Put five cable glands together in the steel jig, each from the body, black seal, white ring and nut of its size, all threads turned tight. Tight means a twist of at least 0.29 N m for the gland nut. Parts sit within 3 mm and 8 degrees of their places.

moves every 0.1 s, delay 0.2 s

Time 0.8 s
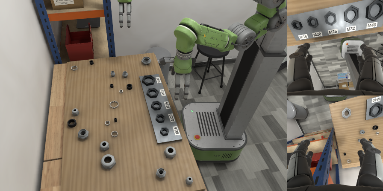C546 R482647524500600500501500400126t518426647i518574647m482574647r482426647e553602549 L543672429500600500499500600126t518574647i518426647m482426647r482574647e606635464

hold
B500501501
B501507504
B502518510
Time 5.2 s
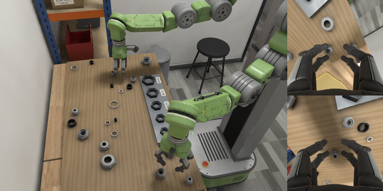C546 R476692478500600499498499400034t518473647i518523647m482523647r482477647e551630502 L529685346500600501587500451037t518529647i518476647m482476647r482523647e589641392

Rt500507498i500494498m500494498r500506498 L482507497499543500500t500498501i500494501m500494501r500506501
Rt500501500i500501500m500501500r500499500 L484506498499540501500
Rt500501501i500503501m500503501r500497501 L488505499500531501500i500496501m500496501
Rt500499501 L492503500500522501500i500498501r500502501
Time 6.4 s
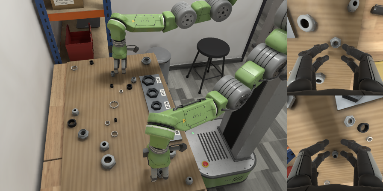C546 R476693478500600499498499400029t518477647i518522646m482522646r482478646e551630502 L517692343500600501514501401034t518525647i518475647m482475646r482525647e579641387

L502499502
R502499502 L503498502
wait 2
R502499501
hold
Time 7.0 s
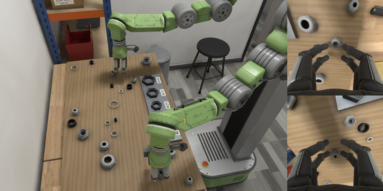C546 R476692479500600499498499400029t518477647i518522646m482522646r482478646e551630502 L517692343500600500514500401034t518525647i518475647m482475646r482525647e580641387

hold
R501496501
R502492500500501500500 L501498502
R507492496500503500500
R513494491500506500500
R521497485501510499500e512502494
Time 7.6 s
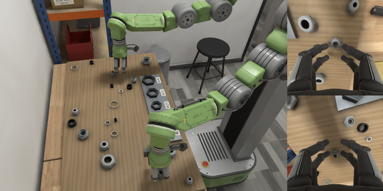C546 R477691478500600500498500400029t518477647i518522646m482522646r482478646e551630502 L517692343500600501514501401034t518525647i518475647m482475646r482525647e580641387

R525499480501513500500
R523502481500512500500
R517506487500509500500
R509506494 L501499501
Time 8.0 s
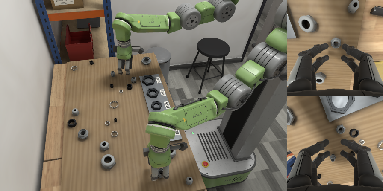C546 R484690472500600500485500401029t518477647i518522646m482522646r482478646e557631500 L517692343500600501514501401034t518525647i518475647m482475646r482525647e580641387

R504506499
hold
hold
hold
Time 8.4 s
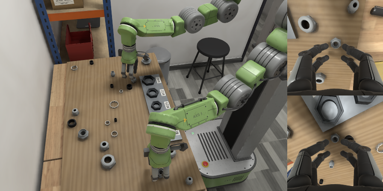C546 R488692469500600501477501403029t518477647i518522646m482522646r482478646e560634498 L517692343500600501514501401034t518525647i518475647m482475646r482525647e580641387

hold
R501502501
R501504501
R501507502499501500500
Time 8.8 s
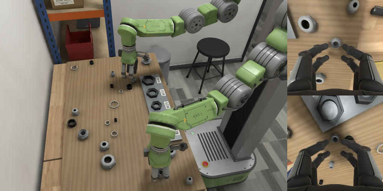C546 R488692469500600501477501403029t518477647i518522646m482522646r482478646e560635498 L517692343500600501514501401034t518525647i518475647m482475646r482525647e580641387

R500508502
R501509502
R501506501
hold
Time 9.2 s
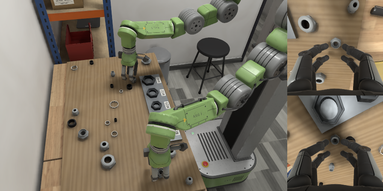C546 R488696469500600500476500403029t518477647i518522646m482522646r482478646e560636499 L517692343500600501514501401034t518525647i518475647m482475646r482525647e580641387

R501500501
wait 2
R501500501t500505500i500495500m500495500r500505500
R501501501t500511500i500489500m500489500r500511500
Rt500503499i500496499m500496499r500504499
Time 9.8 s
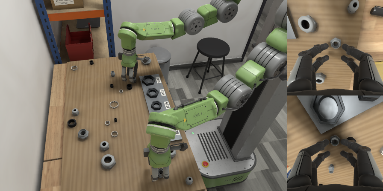C546 R488697469500600500476500403029t518478647i518522646m482522646r482478646e560637499 L517692343500600501514501401034t518525647i518475647m482475646r482525647e580641387

Rt500506498i500491497m500491497r500509497
hold
Rt500507498i500492498m500494498r500506498
hold
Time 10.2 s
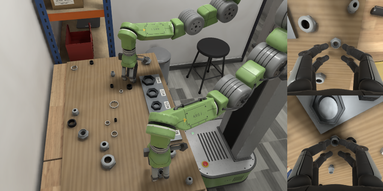C546 R488698469500600500476500403017t518483646i518516646m482513645r482487645e560637499 L517692343500600501514501401034t518525647i518475647m482475646r482525647e580641387

R501498502
R501495502t500505498m500499500
R501491501
R502482499500499500500
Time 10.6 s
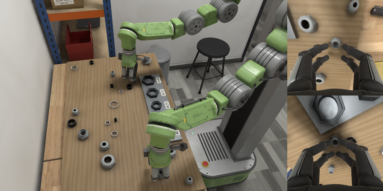C546 R488697469500600500476500403016t518484646i518517646m482509644r482491644e560637499 L517692343500600501514501401034t518525647i518475647m482475646r482525647e580641387

R503474497
R507474488500496500500
R512481477500493499500
R518489463500489499500
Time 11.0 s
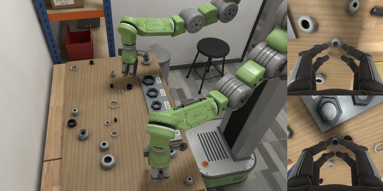C546 R489689468500600500477500403016t518484646i518516646m482509644r482491644e560634498 L517692343500600501514501401034t518525647i518475647m482475646r482525647e580641387

R523495452500487500500
R526499445500485500500
R528500442500484500500e506492472
R528500441500483500500
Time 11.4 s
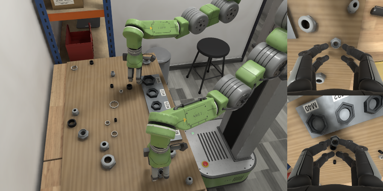C546 R497686451500600500493500400016t518484646i518516646m482509644r482491644e562632492 L517692343500600501514501401034t518525647i518475647m482475646r482525647e580641387

R529499441499483500500
R528499442499483500500
R528499444499484500500
R525499450499486500500
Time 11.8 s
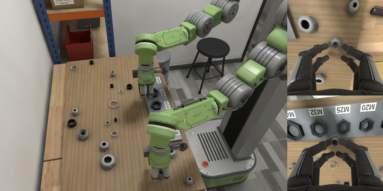C546 R508686426500600501518501402016t518484646i518516646m482509644r482491644e565628480 L517692343500600501514501401034t518525647i518475647m482475646r482525647e580640388

R521500459499488500500
R514503473499492500500
R508506485499496500500
R504506495
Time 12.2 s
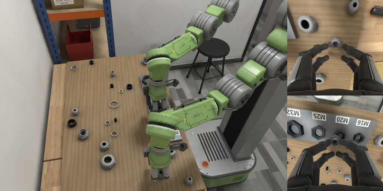C546 R518686406500600501537501407016t518484646i518516646m482509644r482491644e566624467 L517692343500600501514501401034t518525647i518475647m482475646r482525647e580640388

R502504500499499500500
hold
R501500502499500501500
hold
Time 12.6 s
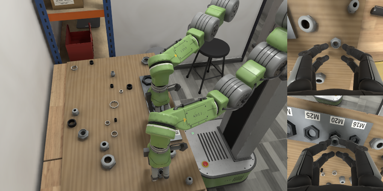C546 R519689403501600501539500408016t518484646i518516646m482509644r482491644e567623464 L517692343500600501514501401034t518525647i518475647m482475646r482525647e580640388

hold
hold
R501501502
R501502502499499500500t500504499i500491497
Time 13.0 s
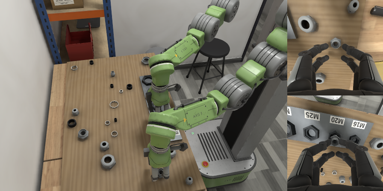C546 R519689403500600500539500408016t518484646i518516646m482509644r482491644e567624464 L517692343500600501514501401034t518525647i518475647m482475646r482525647e580640388

R501504502 L501500501
R501505502499499500500 L501502501
R501506502 L500504500
R501506502500499501500 L500506500499500500500
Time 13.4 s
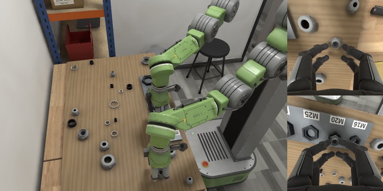C546 R519691403500600499540499408016t518484646i518516646m482509644r482491644e567625465 L517693343500600501514501401034t518525647i518475647m482475646r482525647e580640388

R501506502 L500507500
R502506502 L501507501
R501505501 L501504501
R501503501 L501503502
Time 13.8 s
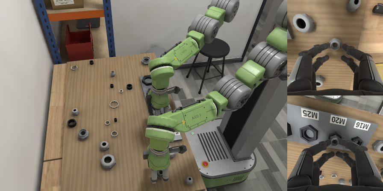C546 R519693403499600499540500409016t518483646i518516646m482509644r482491644e567626465 L517696343500600500514500401034t518525647i518475647m482475646r482525647e580641388

hold
R500501502 L501500501
hold
hold
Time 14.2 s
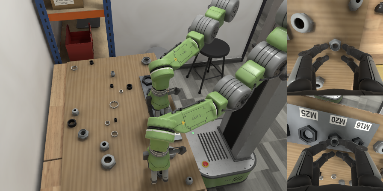C546 R519695403499600499540500409016t518483646i518515646m482509644r482491644e567626465 L517697343500600500514500401034t518525647i518475647m482475646r482525647e580642388

hold
R501500502t500503499i500496499 L501500501t500495500i500506500m500505500r500494500
Rt501500500i500499500 Lt500489500i500512500m500510500r500489500
R501499501t500499500i500501500m500501500r500499500 L500500501t500488500i500512500m500511500r500488500
Rt500498500i500502500m500502500r500498500 Lt500498500i500502499m500502500r500498499
R501499502t500498500i500502500m500503500r500497500 L501499502t500498498i500507497m500502499r500497498
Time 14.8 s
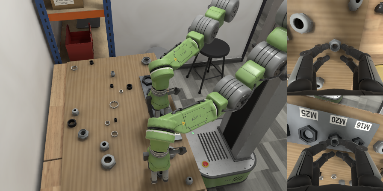C546 R519695403499600499540500409017t519483646i518516646m482509644r482491644e567627465 L517697343500600500514500401025t518520647i518479647m482479646r482521647e580642388

R501498502t500497500i500503500m500504500r500496500 Lt500494496i500512494m500506496r500494496
R501494502 Lt500492496i500514495m500509496r500491496
R501489502i500502500m500506502r500494502 Li500512495
R501484502m500507502r500494502 L501495501t500490497i500514496m500505499r500494499
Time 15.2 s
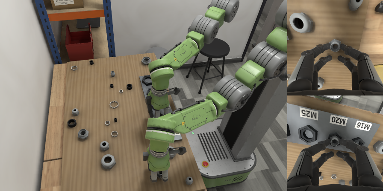C546 R519694403499600499541500409022t519480647i518518646m482511644r482488643e567627465 L517698343500600500514500401022t518519647i518481647m482485645r482514645e580642388

R501481505t500498500i500503500m500509502r500492502 L501490502i500514495
R500485514500501500500t500493500i500509500m500512501r500488501e500496508 L501480502r500498500e498498499
R498493526500502500500t500489500i500512500m500514501r500486501 L501471505
R496499542500503500500 L501468514
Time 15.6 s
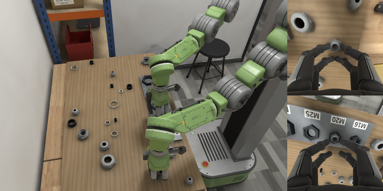C546 R519689404499600499541500409026t519478647i518520646m482518645r482482645e568625466 L517696343500600500514500401021t518518646i518481647m482492643r482506643e580641388

R494499554500504499500 L501474526500501500500
R493500563501505499500 L501483540
R492499566501505500500 L501492552501501499500
R492500567501505500500 L501498561501501499500
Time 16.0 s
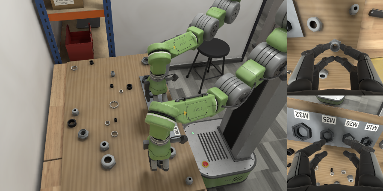C546 R517687419499600499537499407048t519468647i518532646m482531646r482469646e570630477 L517685348500600499514500401021t518518646i518481647m482492643r482506643e580640390

R492500567501504499500 L500499564
R492500567501505499500 L501500566501502500500
R492500567501505500500 L501500566
R491500566501505500500 L500500566
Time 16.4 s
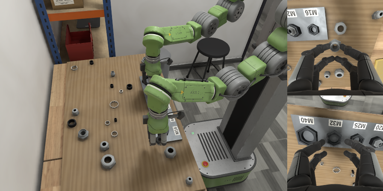C546 R513687446500600499530499405049t519468647i518532646m482532646r482468646e575636493 L516683371500600499513499401021t518518646i518481647m482492643r482506643e584643402

R491500567501505500500 L500500566500501499500
R491500567501505499500 L500500565
R492501566501504499500e500501512 L501500561501502500500e505494522
R493500562501504500500 L501503552
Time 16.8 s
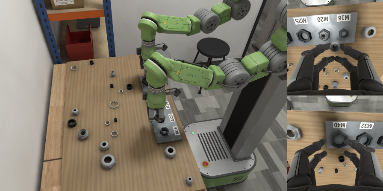C546 R509687473500600499523499403049t519468647i518532646m482532646r482468646e579638505 L516683398500600499511499401021t518518646i518481647m482492643r482506643e588644414

R494501556501504500500 L501506540
R495502543501503500500 L501511525
R497504529502502500500 L501512512
R499509515 L501511504
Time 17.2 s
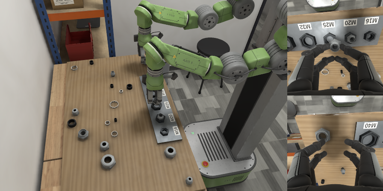C546 R505687499500600499518499402049t519468647i518532646m482532646r482468646e580639514 L515684420500600499509499400021t518518646i518481647m482492643r482506643e590643422

R500512506501501500500 L501507501
R500510501
R501506500
hold
